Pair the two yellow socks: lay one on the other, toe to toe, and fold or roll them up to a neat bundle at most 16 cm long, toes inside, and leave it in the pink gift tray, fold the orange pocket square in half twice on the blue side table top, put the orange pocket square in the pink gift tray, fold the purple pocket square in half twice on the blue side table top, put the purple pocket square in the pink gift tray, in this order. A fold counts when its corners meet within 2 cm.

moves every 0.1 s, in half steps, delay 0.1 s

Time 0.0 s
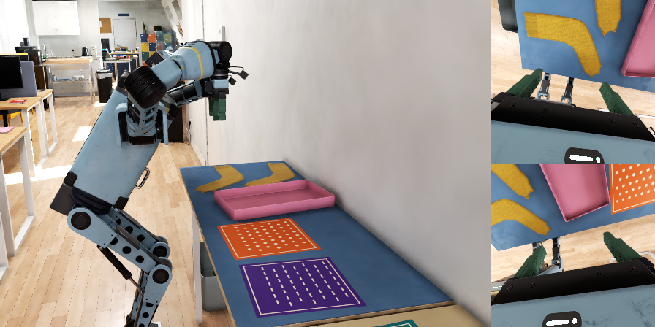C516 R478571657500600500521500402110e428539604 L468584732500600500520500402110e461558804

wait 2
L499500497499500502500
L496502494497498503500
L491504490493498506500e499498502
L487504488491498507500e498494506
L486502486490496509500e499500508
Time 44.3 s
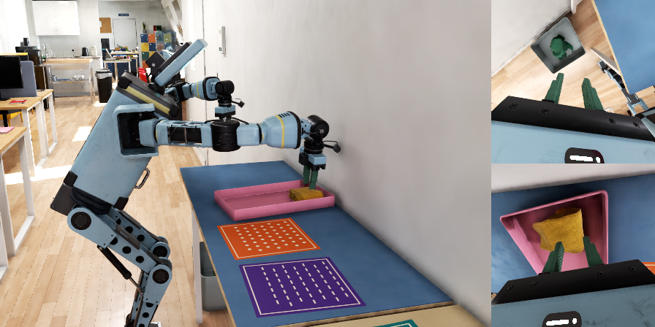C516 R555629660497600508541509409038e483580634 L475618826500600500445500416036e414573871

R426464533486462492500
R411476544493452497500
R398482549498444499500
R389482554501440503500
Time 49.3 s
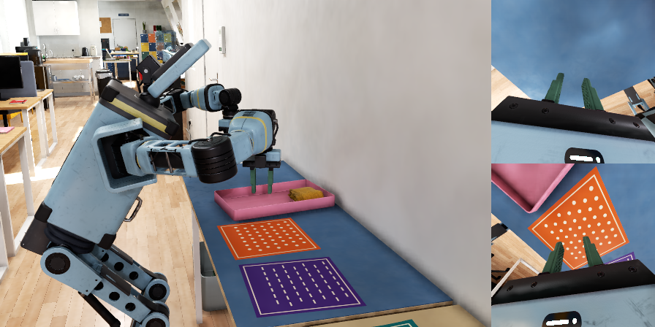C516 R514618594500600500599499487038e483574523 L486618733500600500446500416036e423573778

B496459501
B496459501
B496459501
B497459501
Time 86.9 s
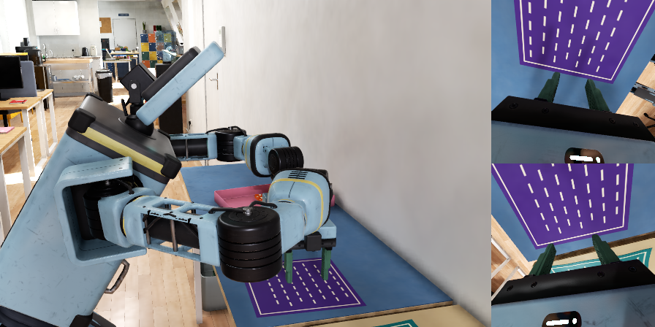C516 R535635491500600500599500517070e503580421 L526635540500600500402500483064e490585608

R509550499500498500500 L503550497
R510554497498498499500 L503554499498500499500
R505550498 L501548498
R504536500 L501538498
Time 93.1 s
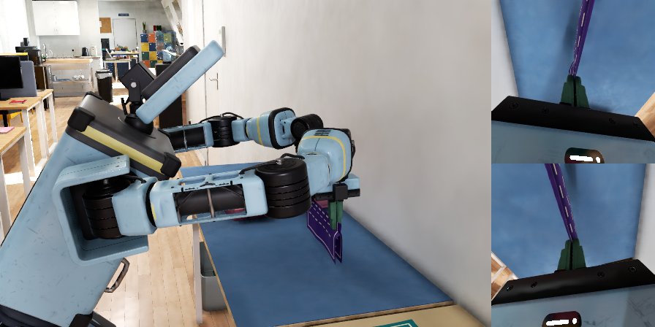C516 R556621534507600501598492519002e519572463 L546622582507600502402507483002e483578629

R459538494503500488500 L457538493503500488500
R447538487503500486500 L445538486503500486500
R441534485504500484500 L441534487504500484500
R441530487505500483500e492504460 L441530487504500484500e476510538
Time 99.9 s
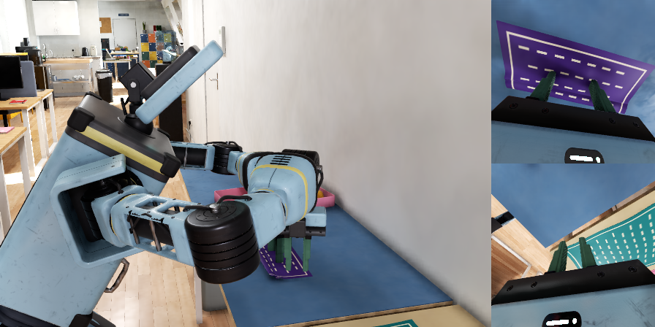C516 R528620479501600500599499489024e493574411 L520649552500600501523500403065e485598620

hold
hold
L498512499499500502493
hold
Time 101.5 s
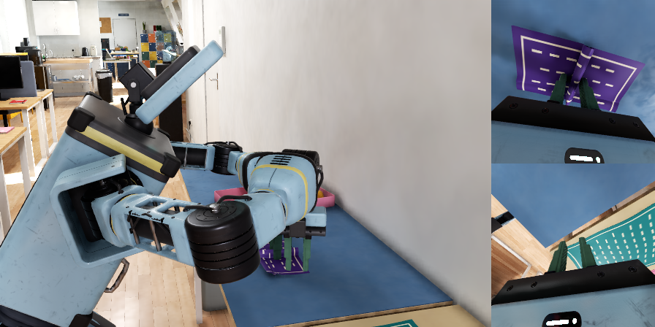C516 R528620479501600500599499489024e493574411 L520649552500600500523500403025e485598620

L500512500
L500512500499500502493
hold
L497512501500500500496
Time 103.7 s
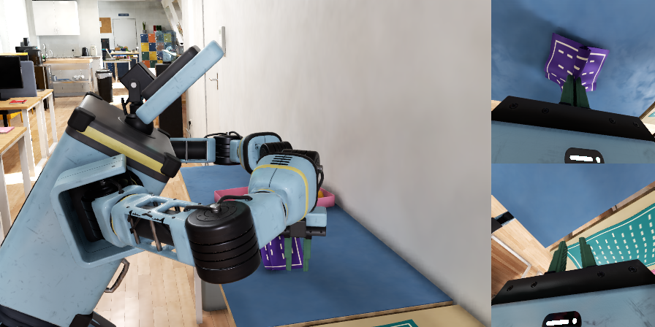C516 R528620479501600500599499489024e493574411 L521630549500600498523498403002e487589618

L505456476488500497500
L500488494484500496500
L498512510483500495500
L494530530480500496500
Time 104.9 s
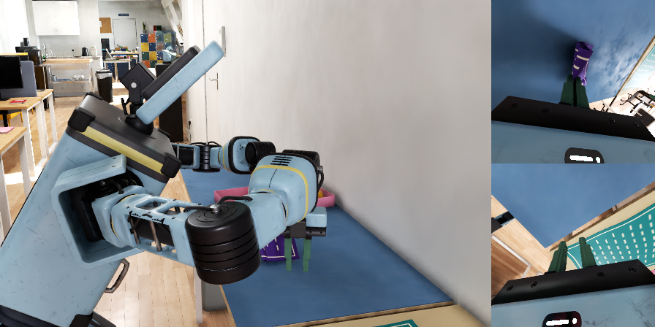C516 R528620479501600500599499489024e493575410 L517636566512585449520448417002e461609653

L491534544477500493500
L490530541481500494500
L490526539484500496500
L492522536488500497500
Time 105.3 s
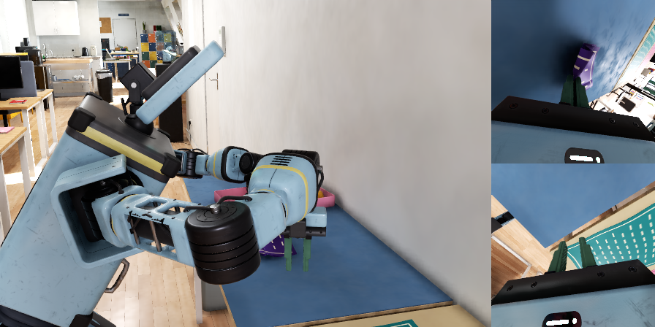C516 R528620479501600500599499489024e493575410 L515642575515576436517435426002e447614660

L492518529490500498500
L494512519494500500500
L497508512496500500500
L500504506
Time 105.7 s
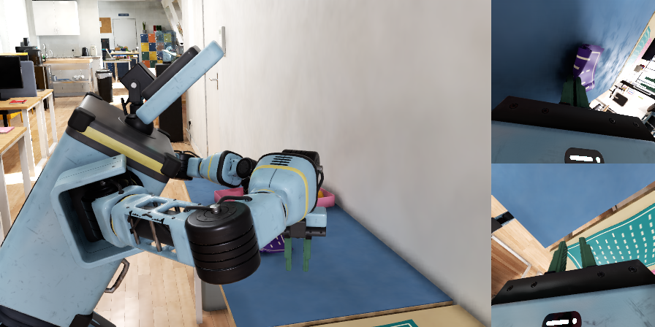C516 R528620479501600500599499489024e493575410 L513646580516571432516430431002e442616663

hold
hold
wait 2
L498496504504500500518
L499492508510500502500
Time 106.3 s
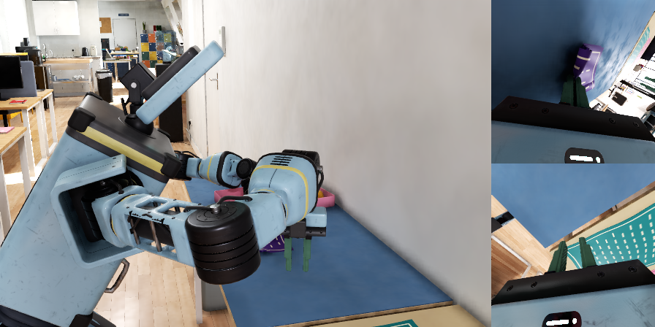C516 R528621479501600500599499489024e493575410 L513646581516571431517429431002e441616663

L497486514518500503500
L496480516526500506500
L497476514535500510500
L498474510545500512500e560452481
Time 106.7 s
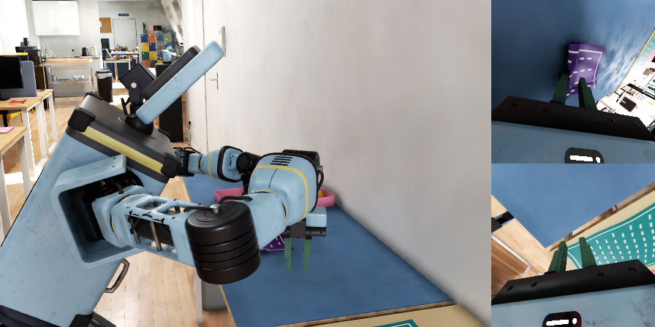C516 R528620479501600500599499489024e493575410 L512642584514581443519442421020e447610662

L500472504553500513500e576446468
L502472501555500514500e583448456
L502478496551500512500e577454449
L502482496544500509500
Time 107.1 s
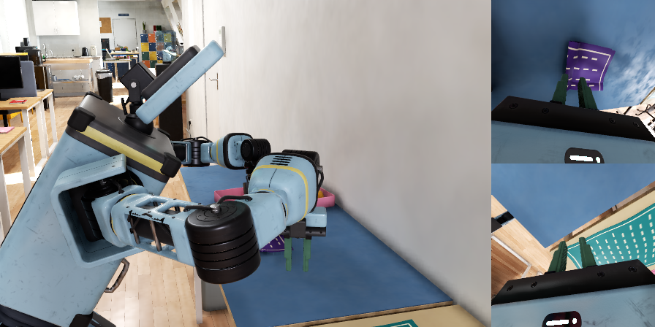C516 R528621479501600500599499489024e493575410 L512637585506596473522473406020e459601657

L502486496533502509500
L501492498521500506500
L501496498510500502500
L498498499
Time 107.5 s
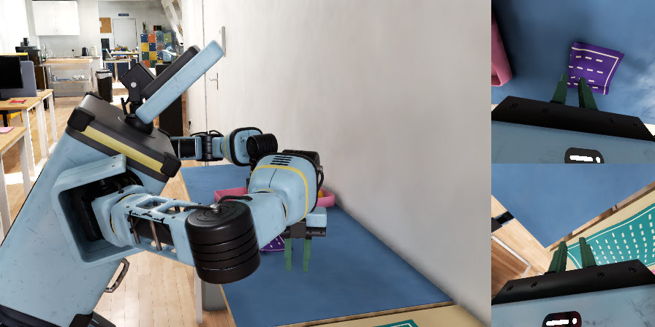C516 R528621479501600500599499489024e493574410 L513634585501600499523499403020e470595648

hold
L500500500
L500502500500500500522
L500512500
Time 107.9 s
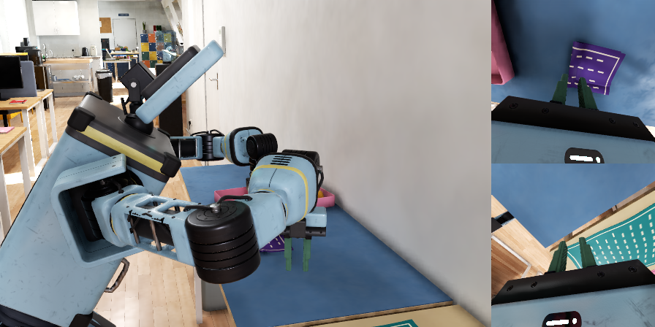C516 R528621479501600500599499489024e493574410 L513634584501600500523500403020e470595647

L499524502501496503500
L498538504501494503500
L498548504502494501500
L498546504502496501500
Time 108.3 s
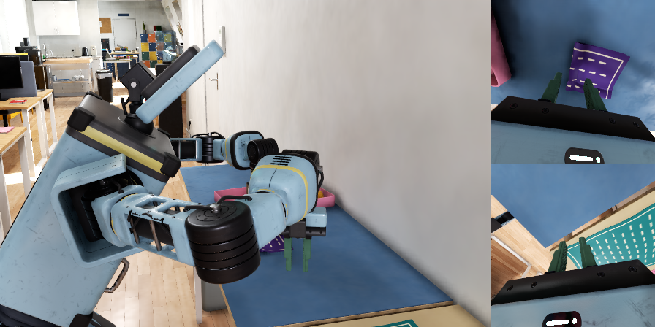C516 R528621479501600500599499489024e493574410 L513639585500600501525501403042e470597647

L501536503
L500526500500498500500
L500522500
L500516500
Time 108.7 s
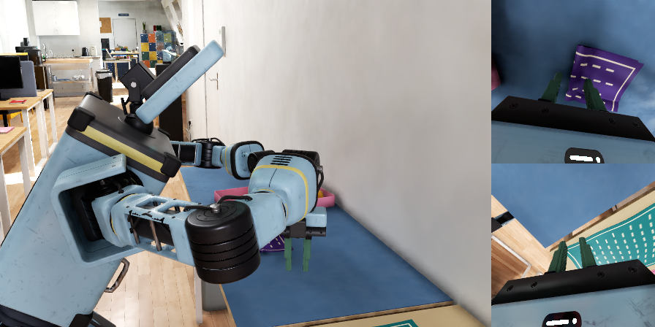C516 R528621479501600500599499489024e493574410 L512647585499600501528502404042e469601647

L500510500
hold
hold
hold
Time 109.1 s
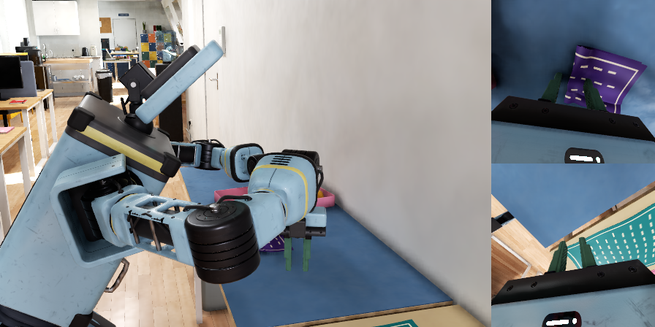C516 R528620479501600500599499489024e493574410 L512649585499600501528501404042e469602647

L500506500502500501493
L499506497
L500506496502500501493
L501506492
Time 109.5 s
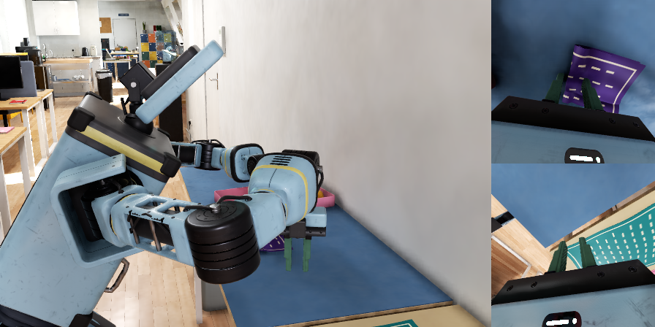C516 R528621479501600500599499489024e493574410 L513649585500600501528501404029e469602647

L503506493500500500493
L503506493
L500506494502500501493
L501506492
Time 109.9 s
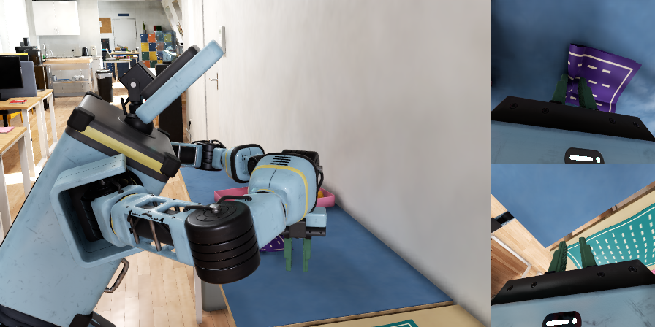C516 R528621479501600500599499489024e493574410 L513649583500600501528501404014e470602646

L503506493499500502495
L501506492
L500506494500500500497
L501506492
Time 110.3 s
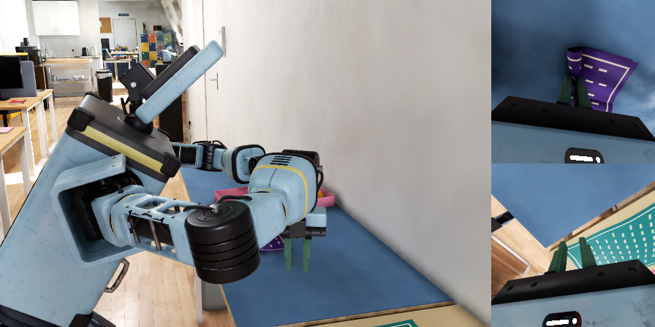C516 R528620479501600500599499489024e493574410 L513649582499600501528501404003e471603645

L503506493502500501497
hold
hold
L501506498500500500504
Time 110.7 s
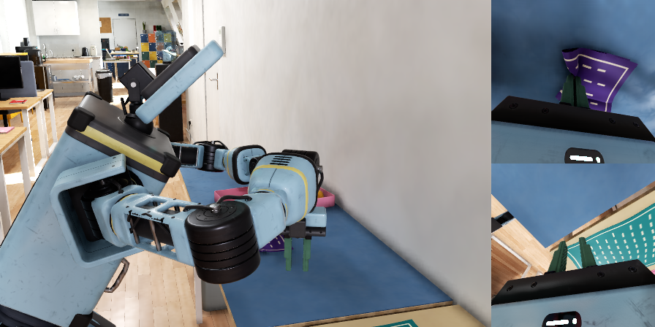C516 R528620479501600500599499489024e493574410 L514649581499600502528502404002e472603644

hold
hold
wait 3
L498504499
L499496497e502492501
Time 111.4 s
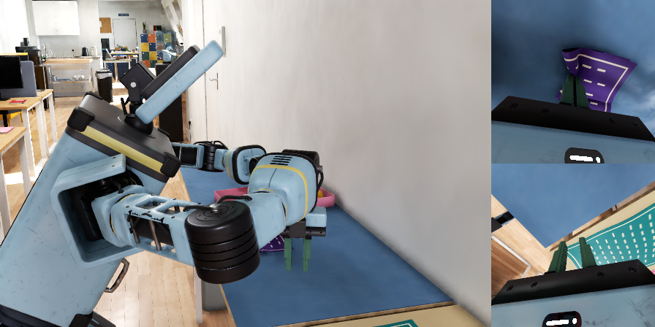C516 R528620479501600500599499489024e493574410 L514649580500600502528502404002e472603643

L502486494e504488500
L504468491e509484495
L503450488497500501500e512476492
L504436491e510468496
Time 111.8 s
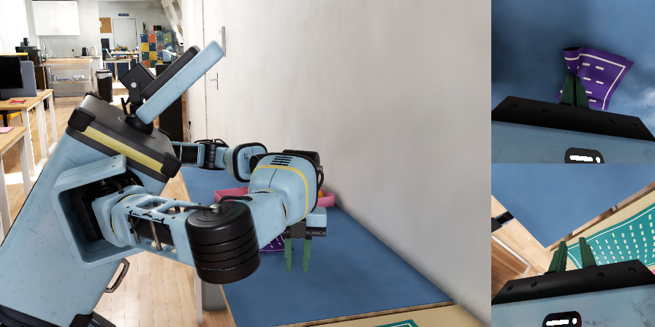C516 R528621479501600500599499489024e493574410 L514645579500600502528502404002e473600643

L503428499498500499500e508448501
L498422516e498434514
L491420537500498500500e484428528
L486424561e464436546
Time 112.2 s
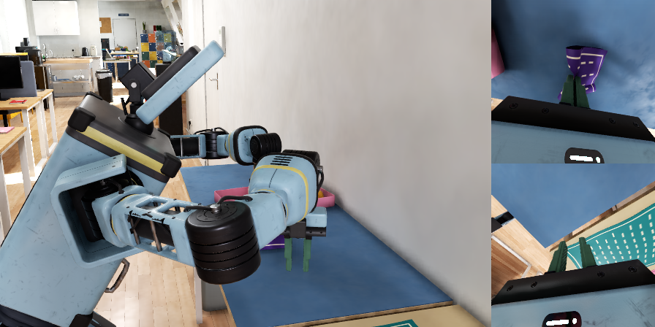C516 R528621479501600500599499489024e493575410 L514630580500600500528500404002e474590644

L483432579500498500500e454452550
L480448591500496500500e440458558
L479464599499494502500e430464560
L478482608e427486557
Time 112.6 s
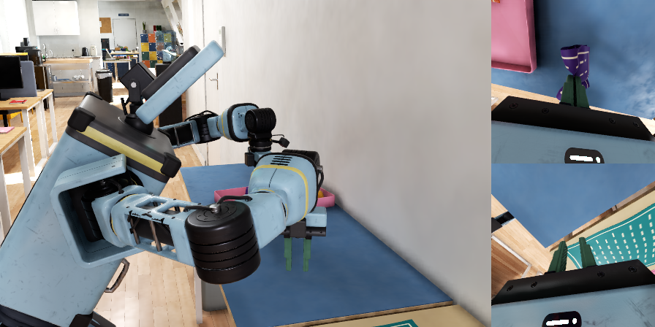C516 R528620479501600500599499489024e493574410 L511616596500600500530500405002e464578655

L476498611502496501500e424502553
L477510605502496501500
L479520593500496500500
L484534578
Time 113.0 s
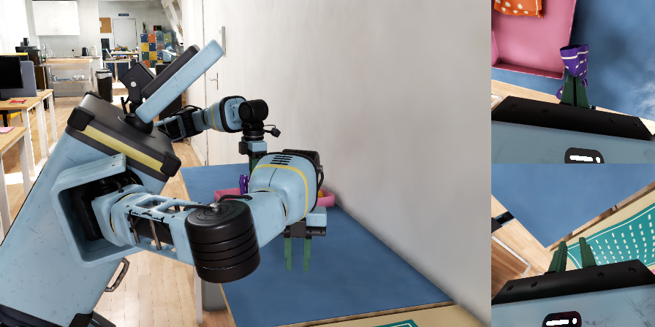C516 R528620479501600500599499489024e493574410 L506614619500600500533500406002e448577666

L484544565502498501500
L486548555
L487550549
L484550545
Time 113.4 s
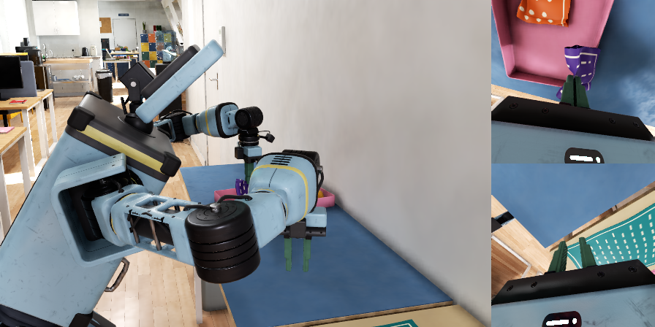C516 R528621479501600500599499489024e493574410 L502624635499600500534500406002e435583672

L484548545
L481546546
L481546546
L484542545
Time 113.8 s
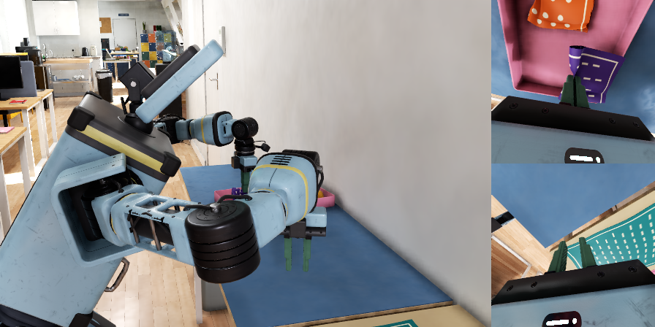C516 R528621479501600500599499489024e493574410 L499633643499600500534500406002e429586674

L484540545
L482534544
L483530543
L487524538
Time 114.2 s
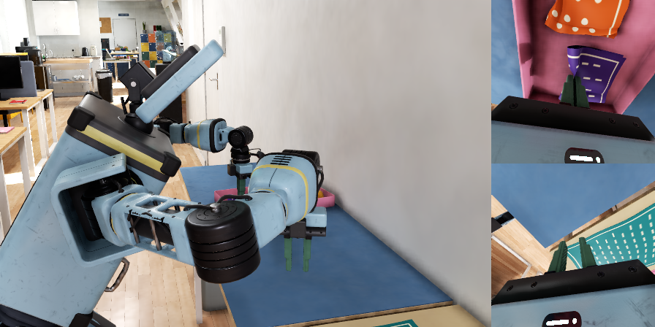C516 R528621479501600500599499489024e493574410 L495642653499600500534500406002e422588676

L491520529
L492514520
L495508513
L497504507
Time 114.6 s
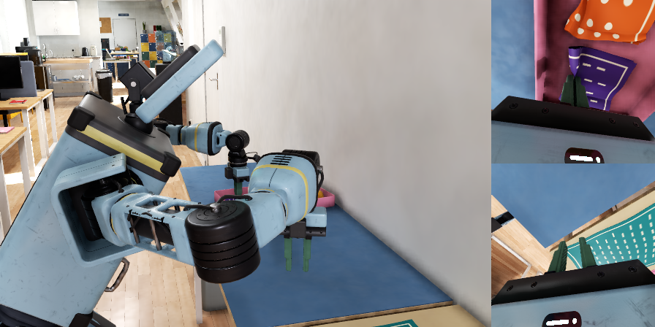C516 R528621479501600500599499489024e493574410 L493647660499600500535500406002e418588676

hold
hold
hold
hold
hold
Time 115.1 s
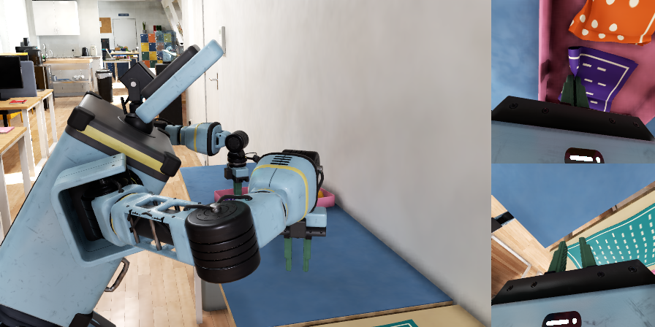C516 R528621479501600500599499489024e493574410 L493647661499600500535500406002e417589676

hold
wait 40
L499498502500500500532
L498496504
L497490507
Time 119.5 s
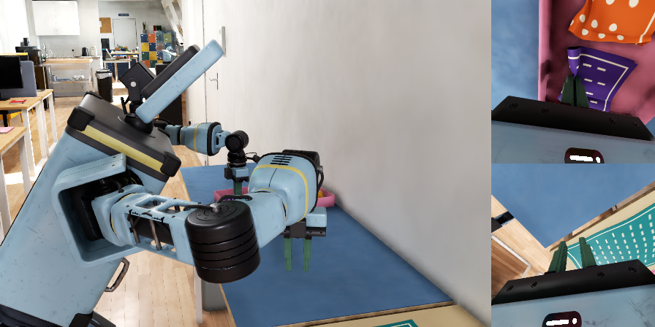C516 R528621479501600500599499489024e493574410 L493647661499600500535500406005e417588676

L496486509
L498476510
L498464510
L497452507
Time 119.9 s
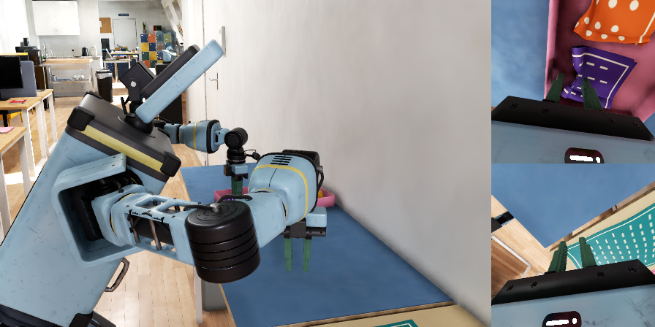C516 R528621479501600500599499489024e493574410 L492644662499600500535500406034e416588676

L498442506
L499430502
L500422500
L502422501
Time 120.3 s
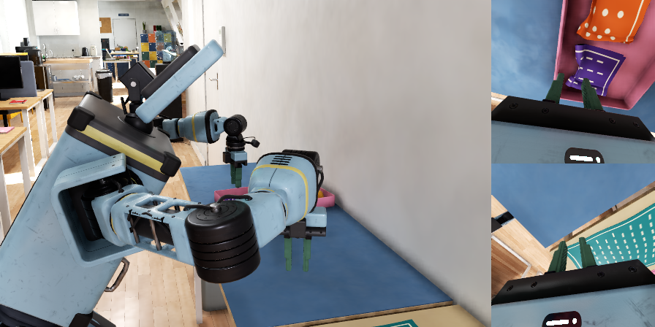C516 R528621479501600500599499489024e493574410 L491631664500600500535500406034e416585677

L502428501
L500446500
L500464500e506486500
L500482500e504486500
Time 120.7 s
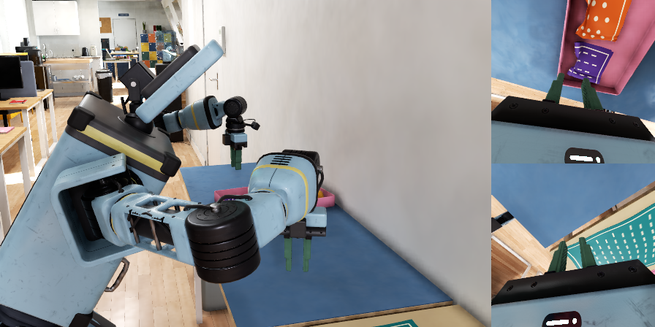C516 R528621479501600500599499489024e493574410 L491616664499600500534500406034e418582676

L500494500e503496499
hold
hold
hold
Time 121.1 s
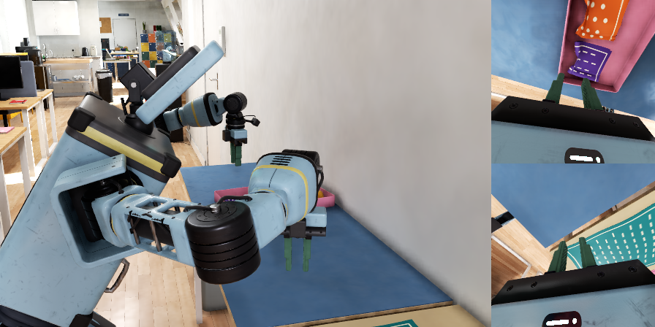C516 R528620479501600500599499489024e493574410 L492614664499600500535500406034e419581676

hold
hold
hold
hold
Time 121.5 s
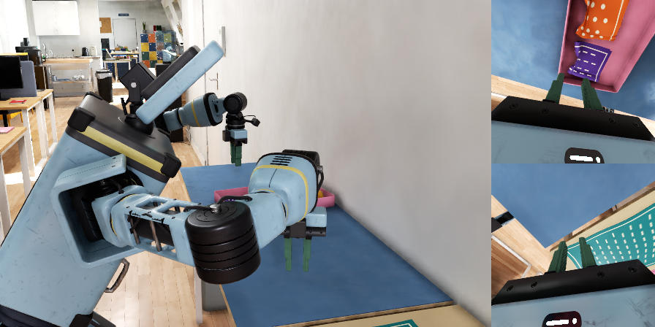C516 R528621479501600500599499489024e493574410 L492614664499600500535500406034e419581676

hold
hold
hold
hold
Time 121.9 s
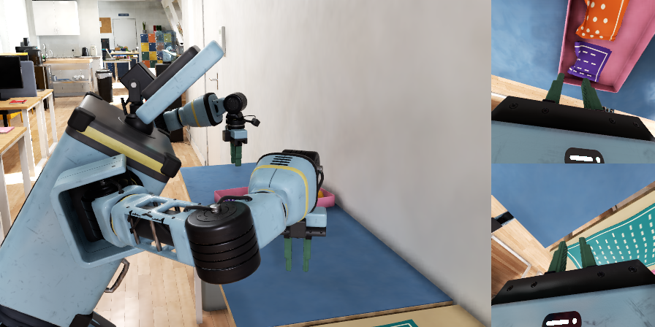C516 R528621479501600500599499489024e493574410 L492614664499600500535500406034e419581676

done
